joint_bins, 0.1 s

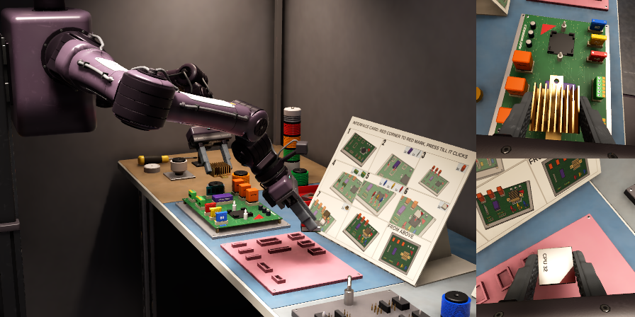R joints 58 80 -78 111 -45 -40 -50, 521 -415 101, 56 -26 -79, -42 -91 0, 40. L joints 43 39 -49 100 -71 -7 -135, 473 28 109, 5 -64 -77, -100 -8 0, 50. Torso joints 806. Base. Camera -169 -1740 643, 35 90 -26, 93 -37 0

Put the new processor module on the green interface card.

126 131 127 133 137 137 108 57 128 128 128 128 128 128 128 81 128 128 128 128
